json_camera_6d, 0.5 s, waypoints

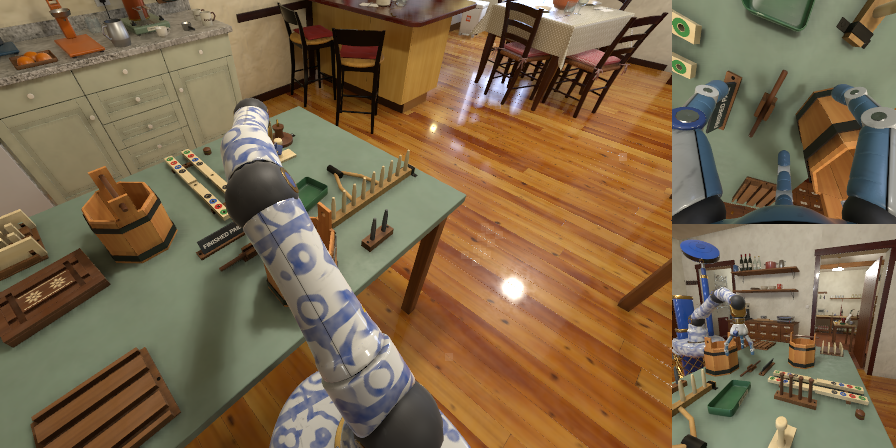R -179 -54 857, 0 70 72, 68 53 -51, 122, tips 0 -75 147, 57 33 147, -58 33 147. Base. Camera 730, 0 -69 -72
{"arm": {"position": [-0.179, -0.054, 0.857], "rotation": [0.735, -0.487, 0.472, 0.678, 0.528, -0.511], "gripper": 0.122, "thumb": [0.000, -0.075, 0.147], "index": [0.057, 0.033, 0.147], "middle": [-0.058, 0.033, 0.147]}, "base": [0.000, 0.000, 0.000]}

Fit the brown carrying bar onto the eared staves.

{"arm": {"position": [-0.174, -0.017, 0.914], "rotation": [0.730, -0.496, 0.470, 0.683, 0.529, -0.503], "gripper": 0.084, "thumb": [0.000, -0.057, 0.147], "index": [0.039, 0.022, 0.147], "middle": [-0.039, 0.023, 0.147]}, "base": [0.000, 0.000, 0.000]}
